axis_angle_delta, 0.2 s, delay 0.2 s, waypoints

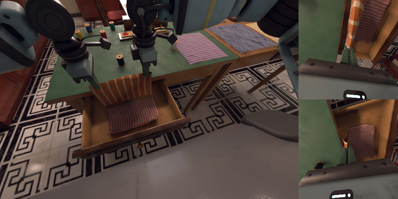R 533 -99 845, 0 1 -100, -100 0 0, 2. L 527 97 842, -1 0 -100, -100 0 1, 2. Base. Camera 230 -21 1130, 52 -16 -84, -30 -96 0

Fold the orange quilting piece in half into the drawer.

right position: 0.0 0.0 -2.2; rotation: 0.40 0.92 -0.01 0.5; gripper: 0.2
left position: 0.0 0.0 -2.2; rotation: 0.92 -0.38 0.08 0.4; gripper: 0.1
base: 0.0 0.1 0.0
